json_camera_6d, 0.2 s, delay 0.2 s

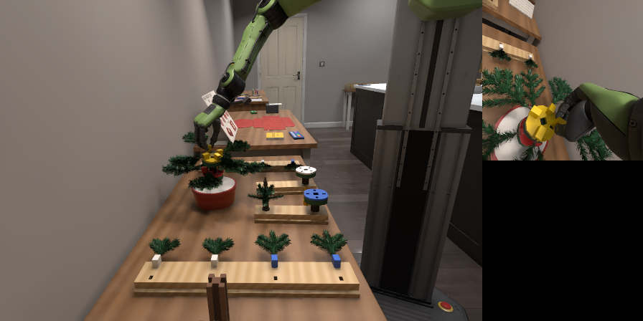R -113 -52 904, -8 89 46, -77 24 -60, 9, tips 16 33 124, 24 57 125, 7 57 125, -10 44 56. Base. Camera 1170, -5 -94 -32
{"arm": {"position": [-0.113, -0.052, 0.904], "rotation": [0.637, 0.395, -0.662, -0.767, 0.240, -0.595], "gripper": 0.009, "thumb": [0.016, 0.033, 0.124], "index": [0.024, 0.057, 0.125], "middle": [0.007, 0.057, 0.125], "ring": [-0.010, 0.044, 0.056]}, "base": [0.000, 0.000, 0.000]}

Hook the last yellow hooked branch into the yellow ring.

{"arm": {"position": [-0.113, -0.045, 0.908], "rotation": [0.632, 0.400, -0.664, -0.769, 0.219, -0.600], "gripper": 0.000, "thumb": [0.018, 0.051, 0.118], "index": [0.022, 0.047, 0.122], "middle": [0.006, 0.048, 0.121], "ring": [-0.010, 0.044, 0.056]}, "base": [0.000, 0.000, 0.000]}
